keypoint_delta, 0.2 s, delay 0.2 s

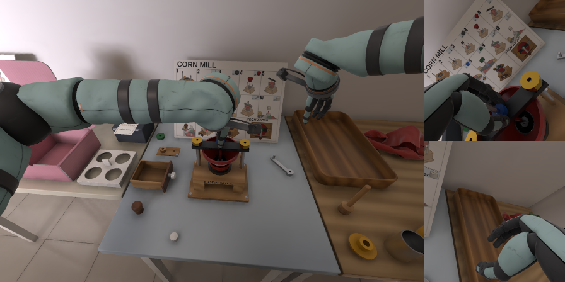R 283 300 417, 0 100 0, 85 0 53, 34, tips 13 16 104, 20 63 105, 5 63 105. L 23 330 353, 0 100 0, -10 0 -99, 13, tips 13 -25 104, 21 -50 106, 5 -51 105. Base. Camera 502, 0 68 73, 100 0 0

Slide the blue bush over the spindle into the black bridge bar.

R500500500t500501500i499500500m500500500 L504500497502501514499501489t503482494i497511496m500506498 B500500500
